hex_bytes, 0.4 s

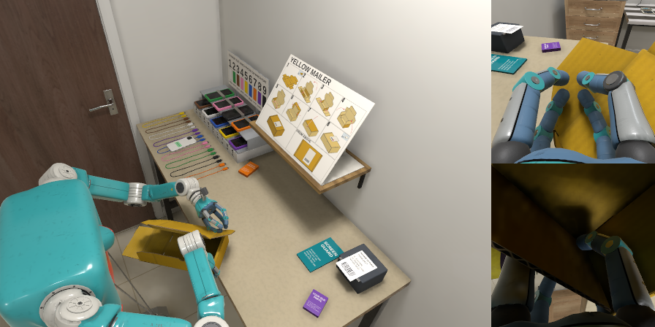R -132 1034 608, 15 98 10, 96 -12 -23, 21, tips 0 -18 123, 14 0 123, 0 17 123, -18 0 123. L -82 904 720, 66 17 -73, -45 -69 -57, 16, tips 0 15 123, 15 0 123, 0 -15 123, -17 0 124. Base. Camera 1900, 0 65 76, 100 0 0

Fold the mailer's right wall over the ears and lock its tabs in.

800800800800800800D2E8008008008008008008008008008008008009AB79C6F4800800800DF78008008008008008008008008008198007F9800800800
